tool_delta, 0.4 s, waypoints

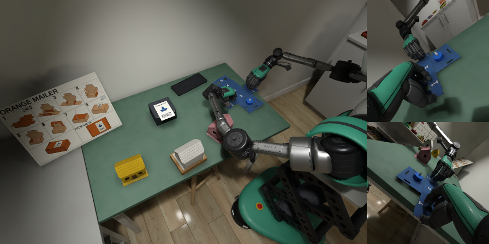R 417 841 884, -22 96 -16, -78 -27 -57, 33, tips 15 22 125, 21 69 126, 4 70 125, -12 70 122, -28 72 110. L 250 838 762, 21 97 15, -78 26 -57, 35, tips 15 -19 125, 21 -69 125, 4 -70 125, -12 -70 122, -27 -72 109. Base. Camera 861, -1 80 60, 100 2 0

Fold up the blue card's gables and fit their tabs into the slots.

R499501501500500500486t500504499i500500500m500500500r500500500l500500500 L501498503501500500485t500492499i499500500m500500500r500500500l500500500 B500500500
